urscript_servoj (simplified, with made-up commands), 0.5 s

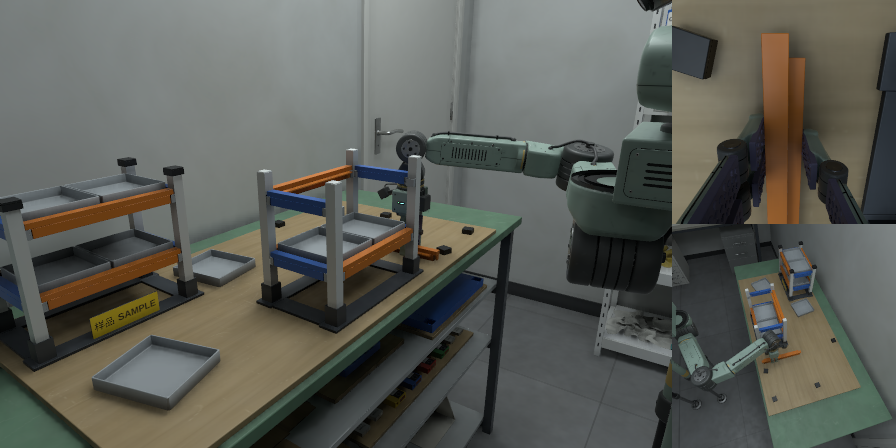R joints 78 97 -85 100 98 -94 -157, 680 -240 34, 0 0 -100, 1 100 0, 26. Torso joints 612. Base. Camera 157 759 461, 57 -76 -31, -81 -59 -1
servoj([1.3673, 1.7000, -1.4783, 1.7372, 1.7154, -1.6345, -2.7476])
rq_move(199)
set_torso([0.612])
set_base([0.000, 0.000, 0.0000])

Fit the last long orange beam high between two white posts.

servoj([1.3626, 1.7387, -1.4480, 1.7161, 1.7570, -1.6610, -2.7552])
rq_move(220)
